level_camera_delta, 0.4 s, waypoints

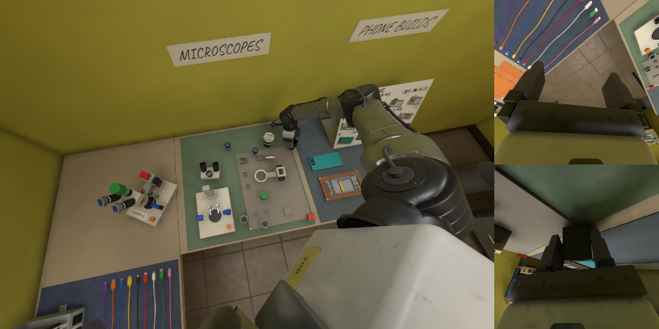R 235 847 455, 22 91 -35, 43 23 87, 44. L -367 503 -237, 0 100 0, 64 0 77, 94. Base. Head -50 69. Camera 1646, 0 93 36, 100 0 0

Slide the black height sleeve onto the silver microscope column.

R500492500500500500486 L501499500 B500500500 E500500
